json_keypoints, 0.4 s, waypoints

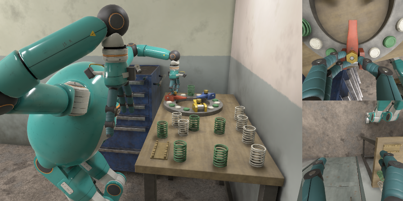R 327 -418 1069, 0 0 -100, 0 100 0, 126, tips 0 -75 146, 12 74 147, -12 74 147. L 398 492 886, -1 1 -100, -33 -94 -1, 20, tips 0 20 145, 12 -23 147, -12 -11 145. Base. Camera 503 -920 1287, -17 93 -31, 98 18 -2
{"right": {"points": [327.3, -418.7, 1189.4, 327.3, -491.3, 1069.1, 327.1, -345.2, 1069.7], "thumb": [0.0, -74.9, 145.6], "index": [11.5, 73.6, 146.7], "middle": [-11.5, 73.6, 146.7]}, "left": {"points": [398.7, 490.2, 1006.4, 391.2, 472.9, 886.2, 404.5, 510.8, 886.6], "thumb": [0.0, 19.9, 144.7], "index": [11.5, -23.4, 146.8], "middle": [-11.5, -11.4, 144.5]}, "base": [0.0, 0.0, 0.000]}

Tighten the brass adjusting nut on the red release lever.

{"right": {"points": [327.9, -418.9, 1189.2, 327.8, -491.4, 1069.0, 327.6, -345.3, 1069.5]}, "left": {"points": [400.5, 498.6, 1030.9, 403.1, 471.3, 910.7, 396.2, 527.0, 911.1], "thumb": [0.0, 26.1, 145.8], "index": [11.5, -25.4, 146.8], "middle": [-11.5, -29.1, 147.0]}, "base": [0.1, 0.0, 0.000]}
